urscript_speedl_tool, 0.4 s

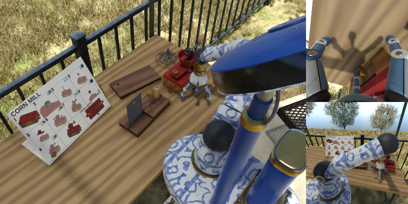R 228 1188 1042, 1 100 0, -75 1 66, 142, tips 0 -76 146, 71 41 147, -70 37 147. Base. Camera 1233, 0 77 64, 100 0 0

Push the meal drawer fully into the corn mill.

speedl(in_tool([0.001, -0.029, -0.004, 0.00, 0.00, 0.00]), a=5)
rq_move(0)
set_thumb([0.000, 0.000, 0.000])
set_index([-0.013, -0.006, 0.001])
set_middle([0.000, 0.011, -0.002])
set_base([0.000, 0.000, 0.000])
